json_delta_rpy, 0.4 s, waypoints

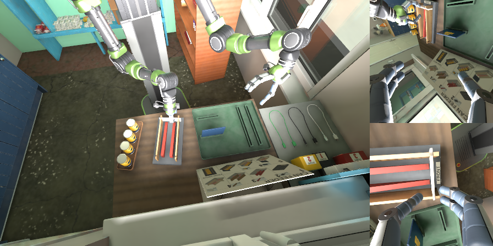R 505 -33 924, -6 5 -100, -92 39 8, 33, tips 0 -25 146, 12 24 147, -12 25 147. L 673 311 1140, 19 -80 -56, 34 59 -73, 109, tips 0 64 146, 12 -62 147, -12 -62 147. Base. Camera 956 -114 1734, -42 14 -90, 38 92 -4

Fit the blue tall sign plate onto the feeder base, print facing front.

{"right": {"position": {"x": 113.7, "y": 123.8, "z": 38.6}, "rotation": {"roll": 6.7, "pitch": -3.2, "yaw": 6.7}, "thumb": {"thumb_x": 0.0, "thumb_y": 0.5, "thumb_z": -0.1}, "index": {"index_x": 0.0, "index_y": 0.2, "index_z": -0.1}, "middle": {"middle_x": 0.0, "middle_y": 0.4, "middle_z": -0.1}}, "left": {"position": {"x": 0.8, "y": 0.7, "z": -0.7}, "rotation": {"roll": -0.1, "pitch": 0.0, "yaw": 0.0}, "grip": 0.87, "thumb": {"thumb_x": 0.0, "thumb_y": 0.3, "thumb_z": -0.1}, "index": {"index_x": 0.0, "index_y": -0.3, "index_z": -0.1}, "middle": {"middle_x": 0.0, "middle_y": -0.3, "middle_z": -0.1}}}
